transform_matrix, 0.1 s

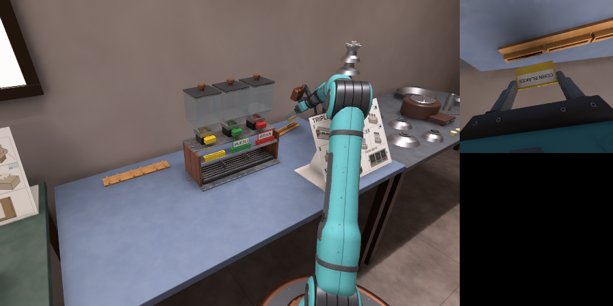R 683 -741 93, 72 -1 -69, 2 100 0, 79. Base. Camera -47 526 668, 60 -62 -50, -72 -69 -1
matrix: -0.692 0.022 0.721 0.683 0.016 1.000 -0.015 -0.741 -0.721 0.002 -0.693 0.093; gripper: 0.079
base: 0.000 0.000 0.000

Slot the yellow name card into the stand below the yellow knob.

matrix: -0.693 0.038 0.720 0.664 0.028 0.999 -0.025 -0.697 -0.720 0.003 -0.694 0.151; gripper: 0.069
